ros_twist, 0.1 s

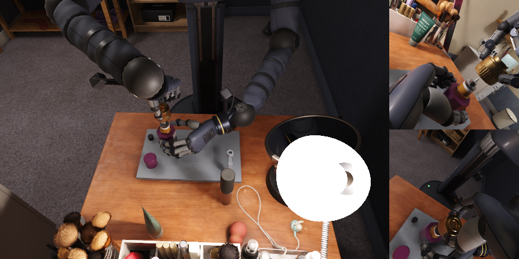R 509 -181 173, 0 0 -100, -98 17 0, 35, tips 15 22 124, 24 72 125, 6 72 125, -10 43 56, -22 42 51. L 512 -175 72, -39 -89 -22, -91 40 0, 62, tips 15 -9 125, 21 -85 125, 4 -87 125, -12 -88 122, -27 -90 109. Camera 991 -106 674, -63 1 -78, 8 100 -5

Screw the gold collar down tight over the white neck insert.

right_twist: {linear: {x: 0.000, y: 0.000, z: 0.000}, angular: {x: 0.00, y: 0.00, z: 0.00}}
right_gripper: {position: 0.020}
right_thumb: {thumb_x: 0.000, thumb_y: 0.000, thumb_z: 0.000}
right_index: {index_x: 0.000, index_y: 0.000, index_z: 0.000}
right_middle: {middle_x: 0.000, middle_y: 0.000, middle_z: 0.000}
right_ring: {ring_x: 0.000, ring_y: 0.000, ring_z: 0.000}
right_little: {little_x: 0.000, little_y: 0.000, little_z: 0.000}
left_twist: {linear: {x: -0.004, y: -0.006, z: -0.006}, angular: {x: 0.00, y: 0.00, z: 0.00}}
left_gripper: {position: 0.066}
left_thumb: {thumb_x: 0.000, thumb_y: 0.000, thumb_z: 0.000}
left_index: {index_x: 0.000, index_y: 0.000, index_z: 0.000}
left_middle: {middle_x: 0.000, middle_y: 0.000, middle_z: 0.000}
left_ring: {ring_x: 0.000, ring_y: 0.000, ring_z: 0.000}
left_little: {little_x: 0.000, little_y: 0.000, little_z: 0.000}
